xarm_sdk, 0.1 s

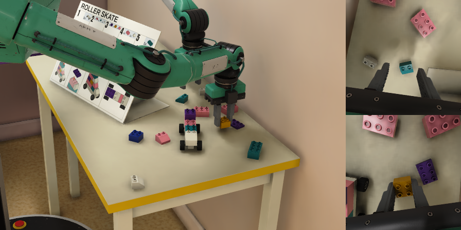R 619 147 31, 1 0 -100, 87 50 1, 30. L 507 317 73, -1 1 -100, -72 -70 0, 54. Base. Camera 585 -1294 799, -7 88 -47, 100 10 3
right.set_servo_cartesian([618.6, 146.9, 31.4, 179.4, 0.1, 120.0])
right.set_gripper_position(235)
left.set_servo_cartesian([507.0, 317.2, 72.8, 179.7, 0.7, -46.0])
left.set_gripper_position(418)
base.move(0.0, 0.0, 0.0)

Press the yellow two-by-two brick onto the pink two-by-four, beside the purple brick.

right.set_servo_cartesian([608.1, 139.2, 75.3, 179.5, 0.2, 114.3])
right.set_gripper_position(162)
left.set_servo_cartesian([506.8, 317.0, 73.0, 179.7, 0.6, -45.9])
base.move(-0.1, 0.0, 0.0)
